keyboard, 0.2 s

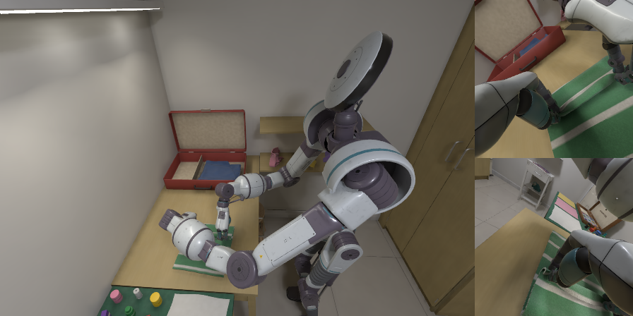R -123 1020 756, -2 100 -5, -22 -6 -97, 0, tips 20 45 154, 27 64 155, 5 61 154. L -308 1019 799, 0 100 0, -22 0 -98, 0, tips 21 -46 154, 29 -66 155, 5 -63 154. Base. Camera 1056, -3 56 83, 100 6 0

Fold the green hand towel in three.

R> s4 k3 j1 z23 thumb -2 -32 6 index 0 27 5 middle -1 22 3 L> a1 s4 k2 j1 z24 thumb -2 32 7 index 1 -30 4 middle 0 -18 3
